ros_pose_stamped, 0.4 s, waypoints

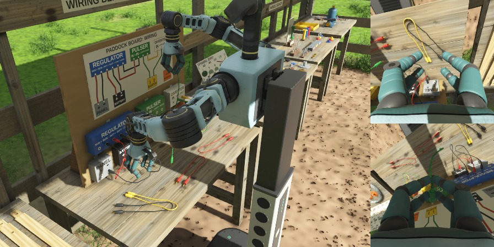R 392 37 508, 0 0 -100, 45 89 0, 0, tips 19 -7 129, 19 7 129, -19 12 130, -19 -11 130. L 296 402 236, 7 -1 -100, 17 99 0, 35, tips 19 26 131, 19 -26 131, -19 -26 131, -19 26 131. Base. Camera -411 1101 992, 50 -71 -49, -82 -57 -2
right_pose: {position: {x: 0.3917, y: 0.0369, z: 0.5077}, orientation: {x: 0.230, y: 0.973, z: 0.001, w: 0.000}}
right_gripper: {position: 0.0000}
right_thumb: {thumb_x: 0.0187, thumb_y: -0.0075, thumb_z: 0.1288}
right_index: {index_x: 0.0186, index_y: 0.0067, index_z: 0.1290}
right_middle: {middle_x: -0.0186, middle_y: 0.0122, middle_z: 0.1304}
right_ring: {ring_x: -0.0186, ring_y: -0.0114, ring_z: 0.1302}
left_pose: {position: {x: 0.2961, y: 0.4019, z: 0.2358}, orientation: {x: 0.085, y: 0.996, z: -0.001, w: 0.033}}
left_gripper: {position: 0.0354}
left_thumb: {thumb_x: 0.0185, thumb_y: 0.0258, thumb_z: 0.1312}
left_index: {index_x: 0.0186, index_y: -0.0258, index_z: 0.1311}
left_middle: {middle_x: -0.0186, middle_y: -0.0261, middle_z: 0.1310}
left_ring: {ring_x: -0.0186, ring_y: 0.0261, ring_z: 0.1310}
base: {forward: 0.0000, left: 0.0000, turn_left: 0.000}

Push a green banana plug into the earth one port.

right_pose: {position: {x: 0.3922, y: 0.0367, z: 0.5072}, orientation: {x: 0.231, y: 0.973, z: 0.002, w: 0.001}}
right_thumb: {thumb_x: 0.0186, thumb_y: 0.0068, thumb_z: 0.1219}
right_index: {index_x: 0.0186, index_y: -0.0157, index_z: 0.1158}
right_middle: {middle_x: -0.0186, middle_y: -0.0150, middle_z: 0.1157}
right_ring: {ring_x: -0.0186, ring_y: 0.0158, ring_z: 0.1157}
left_pose: {position: {x: 0.2956, y: 0.4023, z: 0.2354}, orientation: {x: 0.085, y: 0.996, z: -0.001, w: 0.033}}
left_gripper: {position: 0.0356}
left_thumb: {thumb_x: 0.0185, thumb_y: 0.0255, thumb_z: 0.1312}
left_index: {index_x: 0.0186, index_y: -0.0258, index_z: 0.1310}
left_middle: {middle_x: -0.0186, middle_y: -0.0258, middle_z: 0.1308}
left_ring: {ring_x: -0.0186, ring_y: 0.0257, ring_z: 0.1308}
base: {forward: 0.0002, left: 0.0003, turn_left: 0.000}
